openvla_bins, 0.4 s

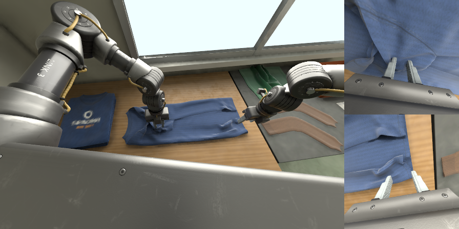R 374 30 582, -1 41 91, 99 -11 6, 52. L -71 60 634, 2 62 79, 99 -12 7, 28. Base. Head 6 60. Camera 612, 0 -50 -87

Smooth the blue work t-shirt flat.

128 128 128 128 128 128 121 127 149 117 128 129 129 59 128 128 128 128 128
